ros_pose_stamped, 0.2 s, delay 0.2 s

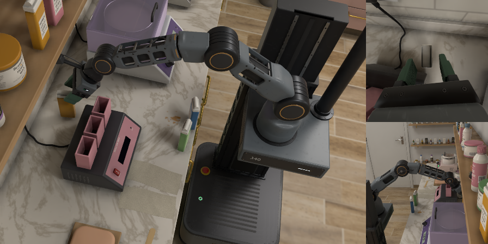R 176 -685 1008, 18 -58 -80, -95 -30 0, 52. Camera 961 -301 2097, -58 -1 -82, -18 98 12
pose: {position: {x: 0.1756, y: -0.6850, z: 1.0084}, orientation: {x: 0.764, y: -0.561, z: 0.257, w: 0.188}}
gripper: {position: 0.0519}

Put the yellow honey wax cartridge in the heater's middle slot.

pose: {position: {x: 0.1821, y: -0.7096, z: 0.9874}, orientation: {x: 0.764, y: -0.561, z: 0.257, w: 0.187}}
gripper: {position: 0.0120}
